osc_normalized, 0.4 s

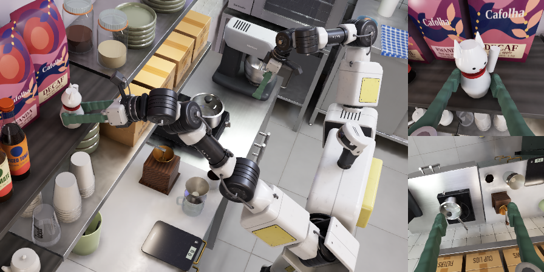R 396 -292 602, 17 1 -99, 0 100 1, 124. L 762 478 928, 90 18 -40, 6 -96 -29, 60. Camera 224 1296 1923, 15 -67 -73, -92 -37 15

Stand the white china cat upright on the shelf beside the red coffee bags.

[0.000, 0.000, 0.000, 0.000, 0.000, 0.000, -1.00, -0.005, -0.004, 0.018, -0.005, -0.010, 0.000, 0.13]
